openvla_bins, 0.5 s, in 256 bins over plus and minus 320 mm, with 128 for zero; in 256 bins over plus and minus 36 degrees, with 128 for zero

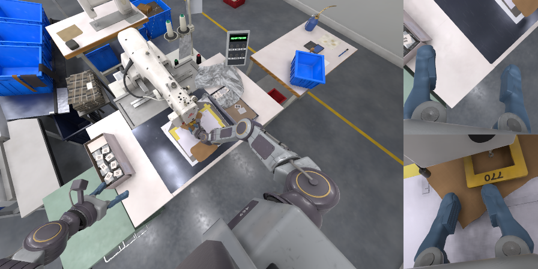R -59 -45 883, -51 -40 77, 79 -58 22, 24. L -298 191 456, 16 -21 96, 95 29 -9, 72. Base. Camera 1646, 0 -36 -93

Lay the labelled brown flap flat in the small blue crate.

128 128 128 127 127 129 30 128 128 128 128 128 128 255 128 128 128
